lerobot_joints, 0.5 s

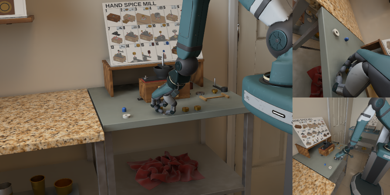R joints 69 43 125 -27 -25, 240 -461 839, -20 -19 -96, 66 -75 1, 5, tips 18 32 107, 18 60 108, 6 44 66. Torso joints 672. Base. Camera 605 750 1273, -23 -93 -28, -97 25 -5
{"j1.pos": 68.6, "j2.pos": 42.5, "j3.pos": 124.7, "j4.pos": -27.5, "j5.pos": -25.1, "grip.pos": 5, "thumb_x.pos": 18.3, "thumb_y.pos": 32.0, "thumb_z.pos": 106.6, "index_x.pos": 18.2, "index_y.pos": 59.6, "index_z.pos": 108.4, "middle_x.pos": 6.4, "middle_y.pos": 43.8, "middle_z.pos": 65.7, "t1.pos": 671.7, "forward.pos": 0.0, "left.pos": 0.0, "turn_left.pos": 0.0}

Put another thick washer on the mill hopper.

{"j1.pos": 74.7, "j2.pos": 36.6, "j3.pos": 121.9, "j4.pos": -18.5, "j5.pos": -25.9, "grip.pos": 0, "thumb_x.pos": 17.3, "thumb_y.pos": 34.1, "thumb_z.pos": 104.6, "index_x.pos": 19.1, "index_y.pos": 54.8, "index_z.pos": 106.1, "middle_x.pos": 6.4, "middle_y.pos": 44.9, "middle_z.pos": 62.7, "t1.pos": 671.7, "forward.pos": -0.1, "left.pos": 0.0, "turn_left.pos": 0.0}
